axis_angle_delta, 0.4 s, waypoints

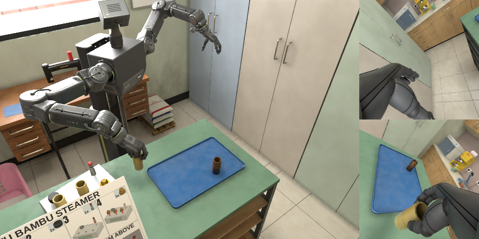R 424 -422 172, 1 0 -100, 94 35 0, 29, tips 13 19 104, 20 59 105, 4 60 105, -8 35 48, -18 35 43. L 413 390 295, 0 0 -100, -100 0 0, 81, tips 13 10 103, 18 -89 104, 3 -90 105, -11 -90 102, -24 -88 86. Base. Camera 915 -991 929, -36 70 -62, 89 45 -2

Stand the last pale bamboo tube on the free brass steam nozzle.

right position: -6.3 -11.0 2.9; rotation: 0.52 0.74 -0.43 0.2; gripper: 1.5; thumb: 0.3 3.0 -1.1; index: -0.2 -1.6 -0.5; middle: 0.0 -1.6 -0.6; ring: 0.0 0.0 0.1; little: 0.0 0.0 0.0
left rotation: 0.96 -0.21 0.16 0.1
base: 0.0 0.0 0.0
